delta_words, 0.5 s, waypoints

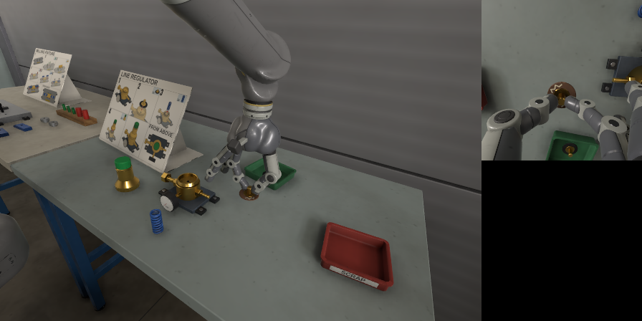R 41 330 478, -1 100 0, -86 -1 51, 8, tips 0 -17 175, 30 101 174, 0 14 177, -30 95 176. Base. Camera 441, 3 49 87, 100 -5 0

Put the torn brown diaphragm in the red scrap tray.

R right 113 down 10 near 54 cw 5 close 8t500509497i500495502m500485494r500500500 B500500500
